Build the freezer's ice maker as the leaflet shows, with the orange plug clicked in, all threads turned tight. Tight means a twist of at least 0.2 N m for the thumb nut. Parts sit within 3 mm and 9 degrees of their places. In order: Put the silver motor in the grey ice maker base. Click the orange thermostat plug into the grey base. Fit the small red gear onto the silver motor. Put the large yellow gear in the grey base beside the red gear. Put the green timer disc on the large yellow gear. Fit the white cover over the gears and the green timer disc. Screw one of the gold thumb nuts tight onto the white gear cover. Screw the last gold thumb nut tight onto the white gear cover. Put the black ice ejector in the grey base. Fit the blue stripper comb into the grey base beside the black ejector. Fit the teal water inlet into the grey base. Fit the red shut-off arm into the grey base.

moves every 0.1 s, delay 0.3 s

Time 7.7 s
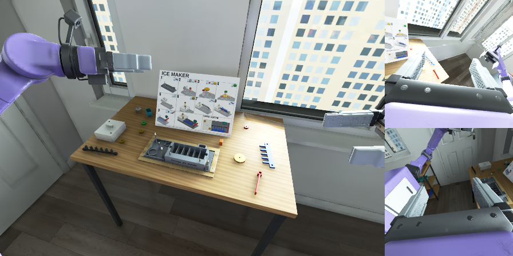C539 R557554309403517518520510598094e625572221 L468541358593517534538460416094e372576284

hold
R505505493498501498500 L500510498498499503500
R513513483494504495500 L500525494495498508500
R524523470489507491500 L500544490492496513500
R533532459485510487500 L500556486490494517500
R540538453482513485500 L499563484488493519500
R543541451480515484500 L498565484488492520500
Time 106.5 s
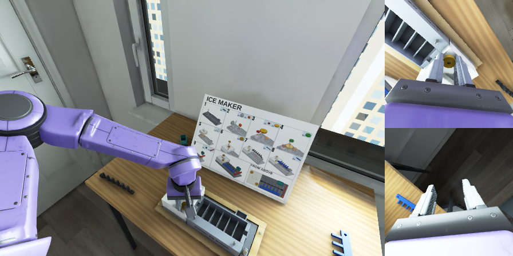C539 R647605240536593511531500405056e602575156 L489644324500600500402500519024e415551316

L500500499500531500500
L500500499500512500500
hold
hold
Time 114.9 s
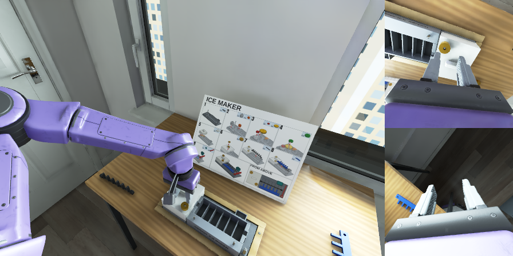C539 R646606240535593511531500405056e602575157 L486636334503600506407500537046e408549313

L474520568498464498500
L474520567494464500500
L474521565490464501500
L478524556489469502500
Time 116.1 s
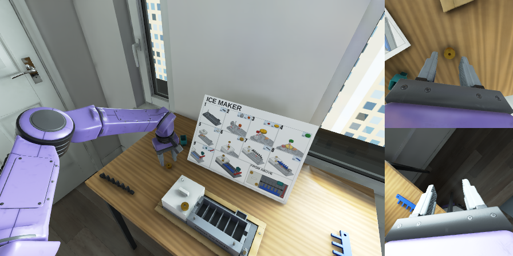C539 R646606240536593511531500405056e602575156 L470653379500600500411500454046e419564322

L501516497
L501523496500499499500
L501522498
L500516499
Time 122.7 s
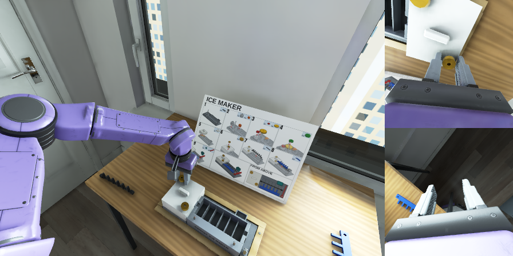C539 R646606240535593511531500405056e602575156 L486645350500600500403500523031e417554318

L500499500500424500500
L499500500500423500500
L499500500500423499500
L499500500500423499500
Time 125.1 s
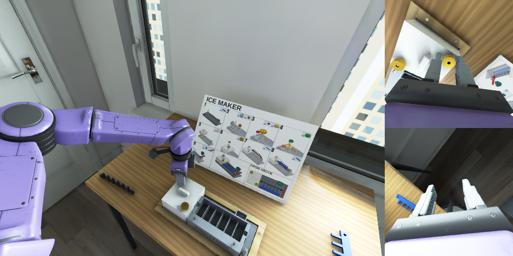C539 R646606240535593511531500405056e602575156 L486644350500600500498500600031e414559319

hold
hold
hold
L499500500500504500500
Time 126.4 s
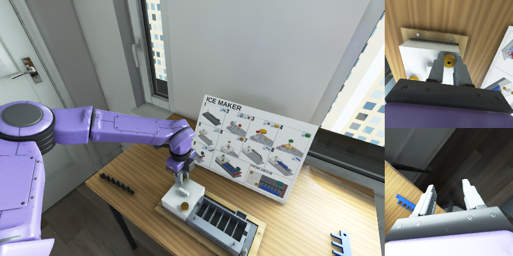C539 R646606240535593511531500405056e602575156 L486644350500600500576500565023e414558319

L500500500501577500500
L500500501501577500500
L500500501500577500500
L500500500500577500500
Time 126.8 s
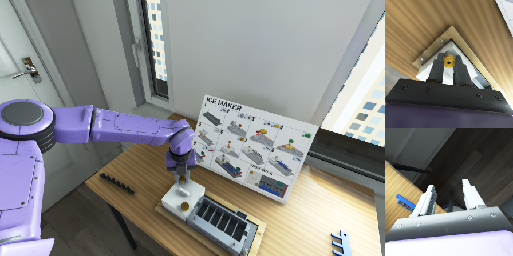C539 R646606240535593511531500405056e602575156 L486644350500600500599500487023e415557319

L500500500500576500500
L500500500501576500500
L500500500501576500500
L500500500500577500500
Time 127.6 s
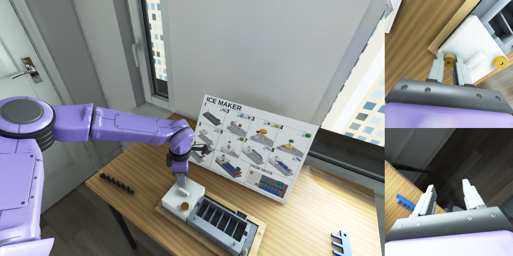C539 R646606240535593511531500405056e602575156 L486644350500600500477500403023e415555318

L501500499500577500500
L500500499500576500500
L500500499500576500500
L500500499500576500500
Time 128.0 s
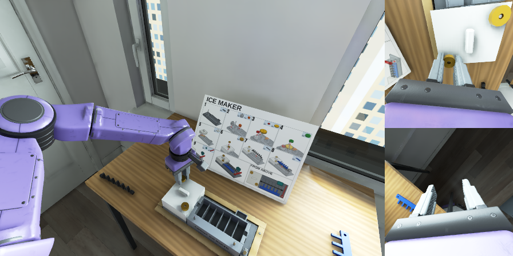C539 R647606240535593511531500405056e602575156 L486644350500600500412500452023e416555318

L500500499500573501500
L500500499500554500500
hold
hold
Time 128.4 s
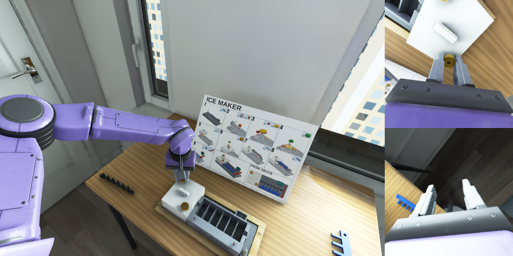C539 R646606240535593511531500405056e602575156 L486644350500600500405500532023e416554318

hold
hold
hold
L500500499500477500510
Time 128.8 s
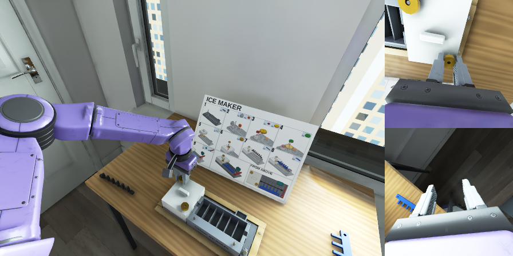C539 R646606240535593511531500405056e602575156 L486644350500600500417500556023e416554318

L500500499500453500508
L500500500500433500500
L499500500500426500500
L499500501500424500500
L500500500500424500500
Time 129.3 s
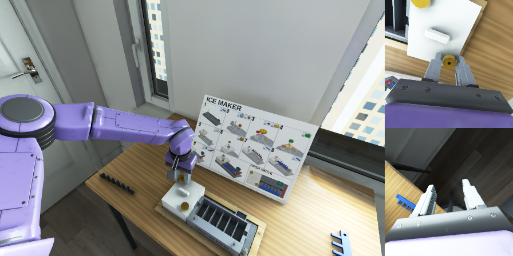C539 R646606240535593511531500405056e602575157 L486644350500600500403500523031e416555319

L500500500500423500500
L500500500500423500500
L500500500500423500500
L500500500500424499500
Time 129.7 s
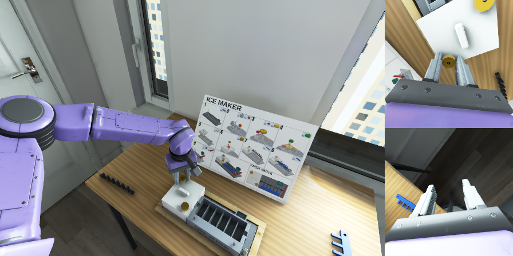C539 R646606240535593511531500405056e602575156 L486644350500600500417500444031e416555319

L500500500500424499500
L500500500500424500500
L500500500500423500500
L500500500500423500500
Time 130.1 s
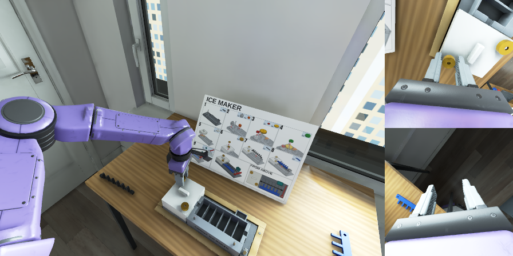C539 R646606240535593511531500405056e602575156 L486644350500600500487500401031e415556319

L500500500500423500500
L500500500500424500500
L500500500500424500500
L500500500500424500500
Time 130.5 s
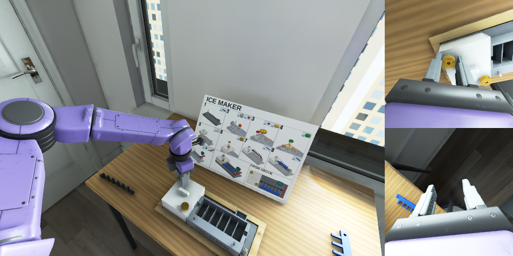C539 R646606240535593511531500405056e602575156 L486644350500600500565500424031e415557319

L500500500500423500500
L500499500500423500500e500500500
L500499500500423500500
L500500500500424500500
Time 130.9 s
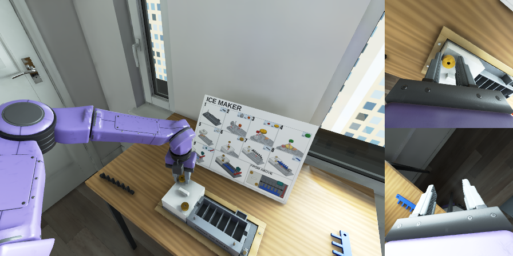C539 R646606240535593511531500405056e602575156 L486644350500600500600500496031e414558319

L500500500500424500500
L500500500500424500500
L499500500500423500500
L499500500500427500500
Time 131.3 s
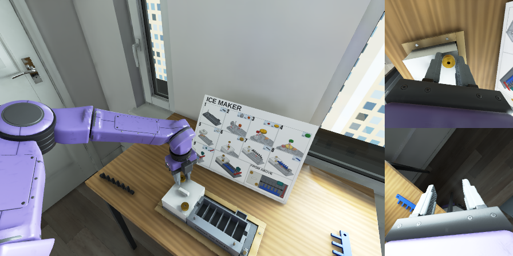C539 R646606240535593511531500405056e602575156 L486644350500600500570500572031e414558319

L500500499500446500500
L500500500
hold
L500500500500497500469
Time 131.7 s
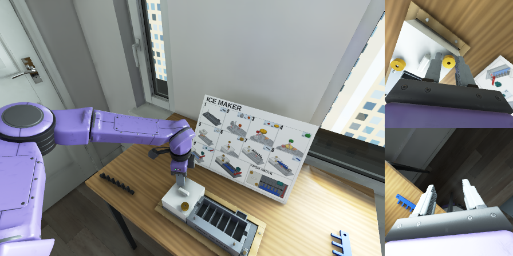C539 R646606240535593511531500405056e602575156 L486644350500600500498500600031e414559319

hold
hold
hold
L500500500500504500500
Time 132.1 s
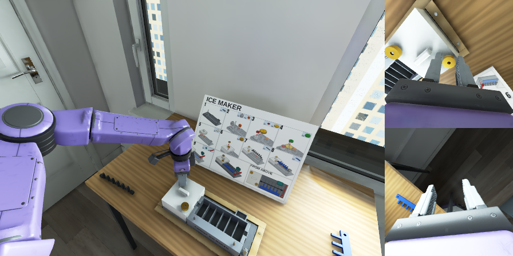C539 R646606240535593511531500405056e602575156 L486644350500600500488500599024e414560319

L500500500500523500500
L500500500500546500500
L500500500500565500500
L500500500500573500500
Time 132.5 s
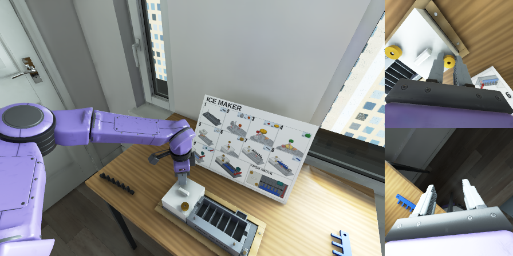C539 R646606240535593511531500405056e602575156 L486644350500600500493500600023e414559319

L500500500500576500500
L500500500500576500500
L500500500500576500500
L500500500500576500500
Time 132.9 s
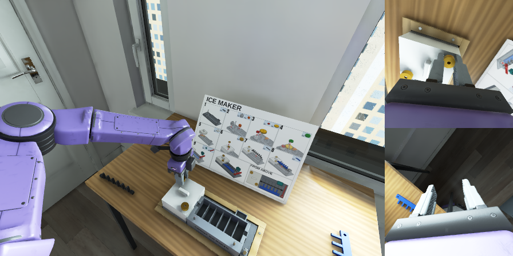C539 R646606240535593511531500405056e602575156 L486644350500600500561500579023e414558319

L500500500500577500500
L500500500500577500500
L500500500501577500500
L500500500501576500500
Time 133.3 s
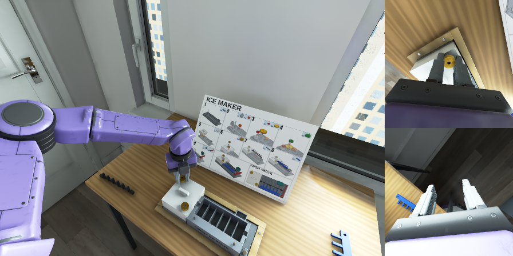C539 R646606240535593511531500405056e602575156 L486644350500600500600500508023e415557319

L500500500500576500500
L500500500500576500500
L500500500500577500500
L500500500500577500500
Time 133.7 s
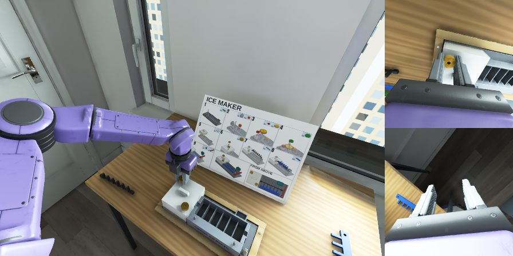C539 R646606240535593511531500405056e602575156 L486644350500600500573500432023e415557319

L500500500500577500500
L500500500500576500500
L500500500501576500500
L500500500501576500500
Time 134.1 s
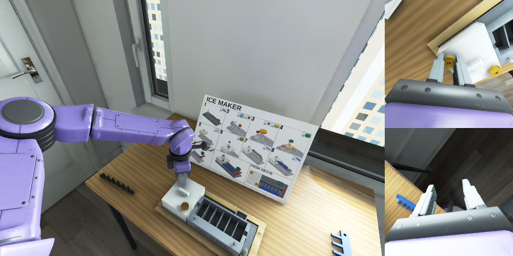C539 R646606240535593511531500405056e602575156 L486644350500600500498500400023e415556319

L500500500501577500500
L500500500500577500500
L500500500500577500500
L500500500500577500500
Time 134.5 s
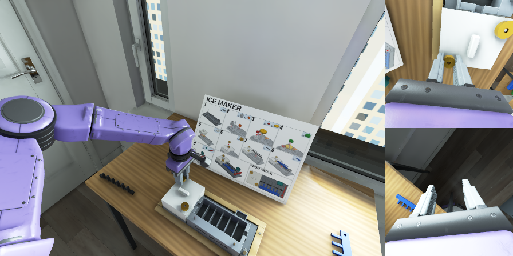C539 R646606240535593511531500405056e602575156 L486644350500600500425500434023e416555318

L500500500500576500500
L500500500500573500500
L500500500500553500500
L500500500500531500500
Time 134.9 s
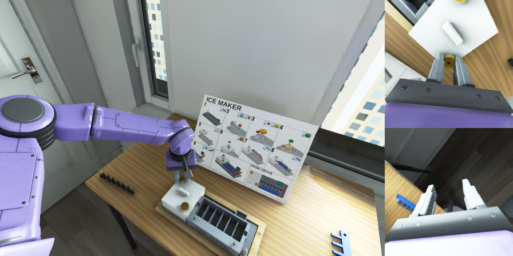C539 R646606240535593511531500405056e602575156 L486644350500600500401500512023e416555318

hold
hold
hold
hold
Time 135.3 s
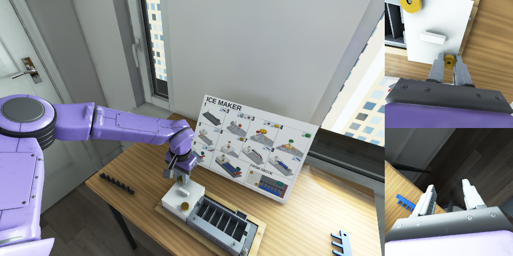C539 R646606240535593511531500405056e602575156 L486644350500600500417500555023e416555318

L500500500500477500510
L500500500500453500508
L500500500500433500500
L500500500500426500500
L500500499500424500500
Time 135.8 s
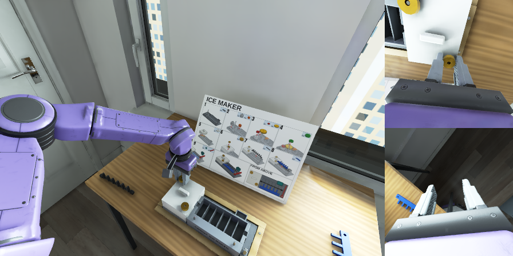C539 R646606240535593511531500405056e602575156 L486644350500600500412500548033e416555319

L500500499500424500500
L500500500500424500500
L500500500500424500500
L500500501500423500500
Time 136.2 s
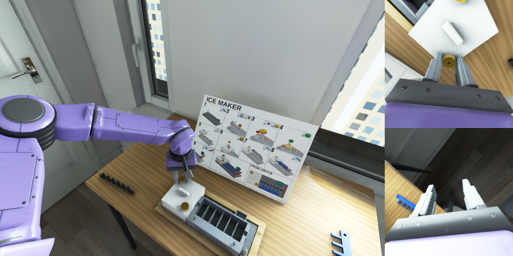C539 R646606240535593511531500405056e602575156 L486644350500600500404500471031e416555319

L500500500501423500500
L500499500501423500500
L500499500501424500500
L500500500500424499500
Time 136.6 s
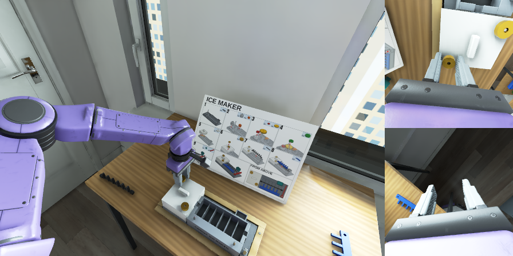C539 R646606240535593511531500405056e602575156 L486644350500600500457500410031e416556319

L499500500500424499500
L499500500500423499500
L499500500500423500500e500499500
L500500500500423500500
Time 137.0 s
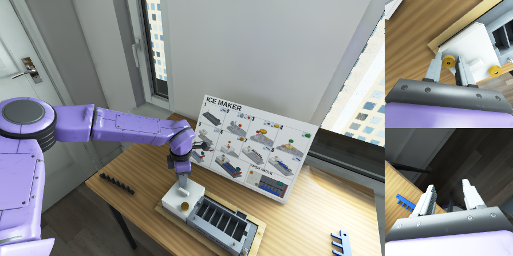C539 R646606240535593511531500405056e602575156 L486644350500600500538500408031e415557319

L500500500500424500500
L500500500500424500500
L500500500500424500500
L500500500500423500500
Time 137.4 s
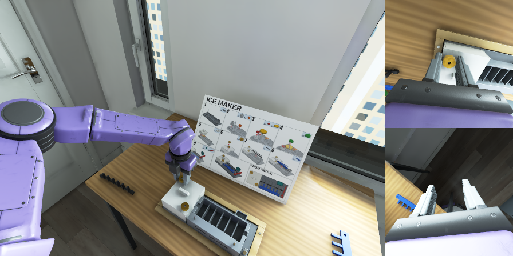C539 R646606240535593511531500405056e602575156 L486645350500600500594500467031e415557319

L500500500500423500500
L500500500500423499500
L500500500500424499500
L500500500500424500500
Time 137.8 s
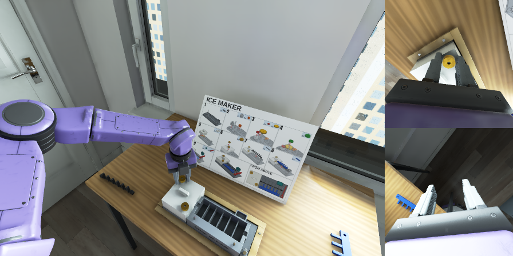C539 R646606240535593511531500405056e602575156 L486645350500600500588500547031e415558319

L500500499500427500500
L500500500500446500500
hold
L500500500500488500500
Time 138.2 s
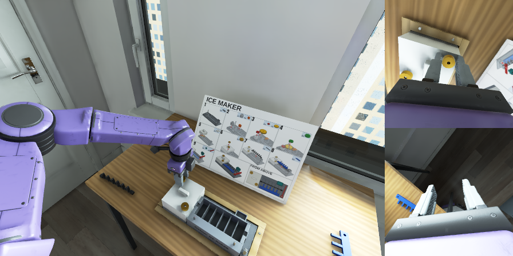C539 R647606240535593511531500405056e602575156 L486645350500600500524500597031e414559319

L500500500500497500469
hold
hold
hold
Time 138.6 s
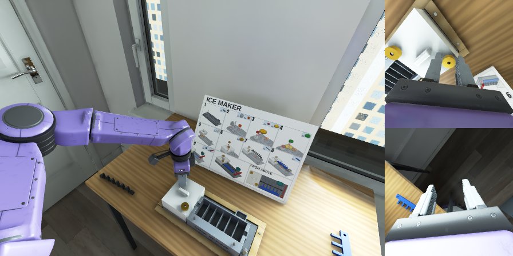C539 R646606240535593511531500405056e602575156 L486645350500600500487500599030e414560319

L500500500500504500500
L500500500500523500500
L500500500500546500500
L500500500500565500500
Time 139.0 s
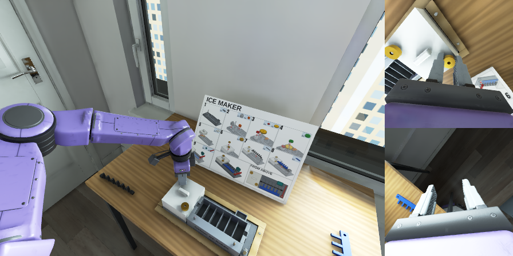C539 R646606240535593511531500405056e602575156 L486645350500600500488500599023e414560319

L500500500500573500500
L500500500500576500500
L500500500500576501500
L500500500500577501500
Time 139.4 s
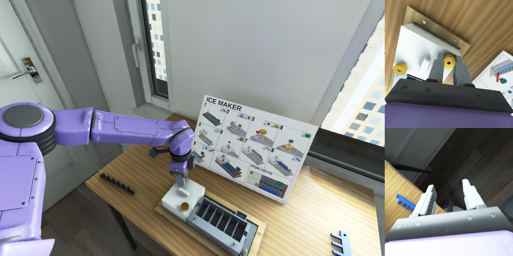C539 R646606240535593511531500405056e602575156 L486645350500600500543500590023e414559319

L500500500500576501500
L500500500500577500500
L500500500500576500500
L500500500500577500500
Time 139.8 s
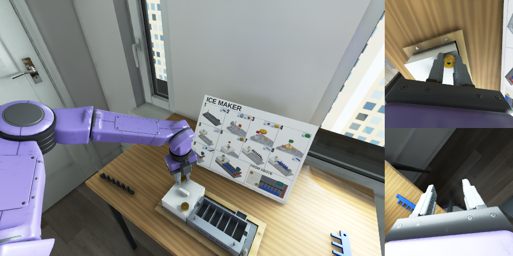C539 R647606240535593511531500405056e602575156 L486645350500600500596500529023e415558319

L500500500501576500500
L500500500501577500500
L500500500501577500500
L500500500501577500500
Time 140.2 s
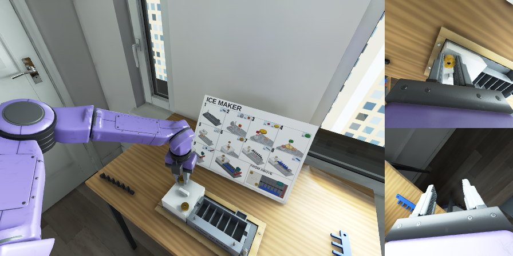C539 R646606240535593511531500405056e602575156 L486645350500600500586500448023e415557319

L500500500501576500500
L500500500501576500500
L500500500501576501500
L500500500501577501500
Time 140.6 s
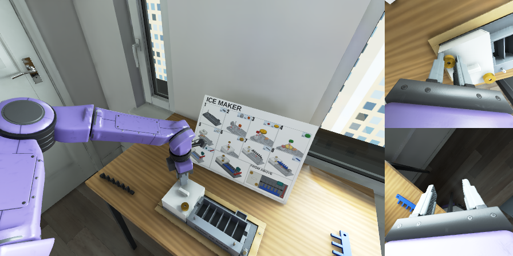C539 R646606240535593511531500405056e602575156 L486645350500600500519500402023e415556319

L500500500501577500500
L500500500500577500500
L500500500500577500500
L500500500500577500500
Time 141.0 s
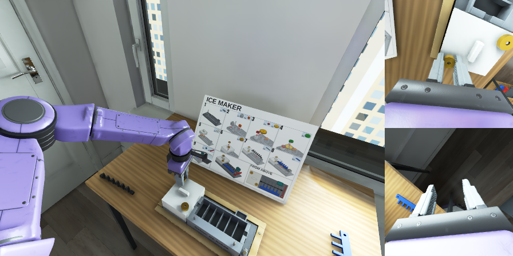C539 R646606240535593511531500405056e602575156 L486645350500600500440500420023e416555319

L500500500500576501500
L500500500500576501500
L500500500500572501500
L500500500500554501500
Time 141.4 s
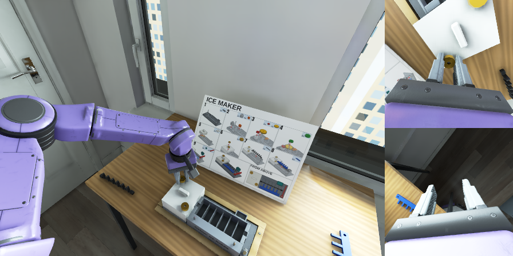C539 R646606240535593511531500405056e602575156 L486645350500600500400500491023e416555319

hold
hold
hold
hold
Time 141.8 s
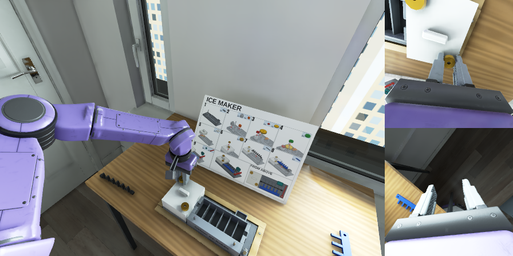C539 R646606240535593511531500405056e602575156 L486645350500600500415500553023e416555319

hold
L500500500500477500510
L500500500500454500508
L500500500500434500500
L500500500500426500500
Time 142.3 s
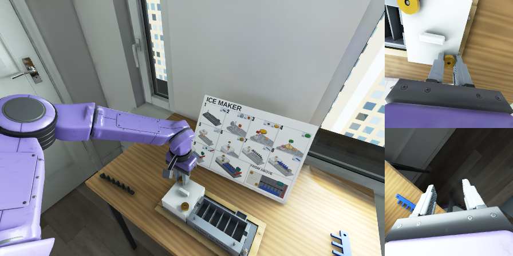C539 R646606240535593511531500405056e602575156 L486645350500600500415500553028e417555319

L500500500500424500500
L500500500500423500500
L500500500500423500500
L500499500500423500500
